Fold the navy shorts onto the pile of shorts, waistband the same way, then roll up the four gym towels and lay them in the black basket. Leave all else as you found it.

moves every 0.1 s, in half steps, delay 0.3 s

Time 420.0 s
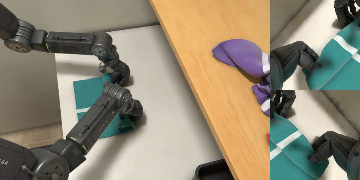C554 R503707371476597499588523542021t512512604i518547606m503545606r489545603l477544592e453650298 L493707408478597489403477491011t513481605i518459605m503456606r490455603l477456592e405658420

Rt502529493i498487494m501493496 Lt504462485i498518491m501509494
R497502497501500496500t504544483i497480489m501489493r500498500 L496502499501500496500t506455475i497524486m501513492
R497500497505502488500t505548478i497478487m501487492 L496498499501500489500
R499496496509502479500 L496494499503498479500t506458475i496524485m503514492r500501500
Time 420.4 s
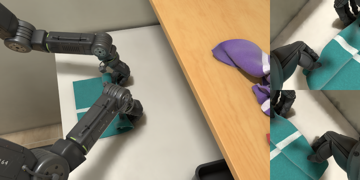C554 R503706371476597499588522542016t513512605i518541605m504541606r490540602l477540592e453650298 L493707408478597489403477491006t513478605i518459605m503458606r489461602l477460592e405658420

R497490497513504470500i497478487m501487493 L494488500504496468500
R497484495517504463500t506545478i496477486m502486493 L491482498504496460500t505458476m501515492
R495480495518504458500t506545477m502485492 L489478499505496453500t505458475
R492478494520504456500 L487476497504496451500m502515491
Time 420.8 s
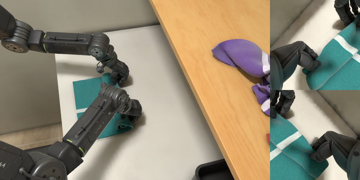C554 R503706371482598501589516542008t513519604i518540605m503540605r489541603l477540592e451651296 L492706408485598490402484491003t514475604i518459605m503459606r489460603l477460592e403658421

R488476495522504455500t506545476 L485474498506496451500
R486474495522504455500t506545476 L483472496506496451500
R482472494522504455500 L480472495506496451500
R480474493520504456500e436520475 L480472493504496451500
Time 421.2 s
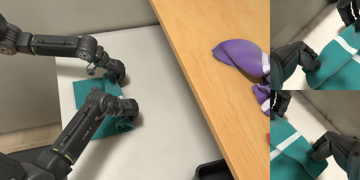C554 R503703371504599511591492540007t513521604i518540605m503541607r489541604l477540592e445655290 L492703408509599492401508488002t514473604i518459605m503458607r489460603l477460592e392661420

R477474491522504455500e431520480 L478474493504496451500m502516490
R475476492522504455500e425520488 L476476494506496451500
R473480492522504455500e417520496 L474480494506496451500
R471484491520506456500e412518504 L469484491506496451500
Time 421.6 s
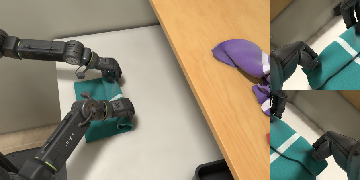C554 R501699370528594521587466536006t513522604i518541605m503542608r489541604l477540592e435658286 L490698408535594495407534487002t514473604i518458605m503458607r489460603l477460592e380662416

R464492488520506456500e413516507 L465490490507496453500
R460498487518504458500e423512505 L458498488506496457500
R456504488516502465500e442506498 L455504487505496464500
R452508489512502472500 L453510487503496470500
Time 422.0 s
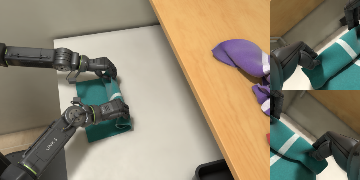C554 R498695369549582530577443529006t513523604i519542606m503542608r489542604l477540592e423661284 L487695407558582499419557486002t514472604i518458605m502458607r489460603l477460592e370662408

R454510489m503483489 L455512487
R456512488504500491500 L458512488
R458512490 L460512489t505461476
R460512489500500502500m503483489 L460514489500500502500
